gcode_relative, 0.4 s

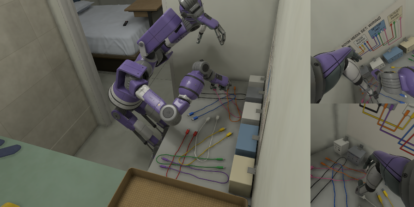R 535 -22 177, -5 26 -96, 98 20 0, 26, tips 17 16 108, 17 70 108, 6 44 74, -10 40 66. L 482 -55 482, 0 0 -100, -100 0 0, 96, tips 15 12 123, 21 -106 124, 4 -106 125, -13 -107 122. Base. Camera 724 -1151 1015, -38 69 -62, 91 38 -15

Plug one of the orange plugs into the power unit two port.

T1 G91 G1 X-2.1 Y75.7 Z-33.6 A1.2 B0.3 C-1.6 S10.4
T1 M100 (thumb) 0.7 7.0 -0.3
T1 M100 (index) 0.7 -3.4 -0.7
T1 M100 (middle) 0.0 0.1 -1.2
